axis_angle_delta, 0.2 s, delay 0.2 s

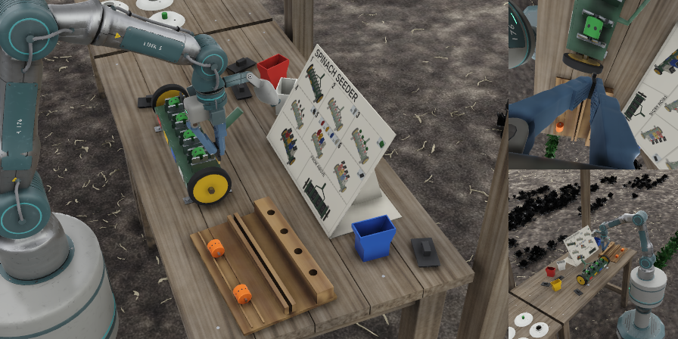R 470 -143 178, 2 -1 -100, 94 -35 2, 4. Base. Camera -283 -1196 1196, 48 59 -64, 75 -66 -5

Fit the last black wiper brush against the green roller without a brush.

position: 2.5 7.5 -1.6; rotation: 0.23 -0.21 -0.95 1.8; gripper: 0.0
base: 0.0 0.0 0.0
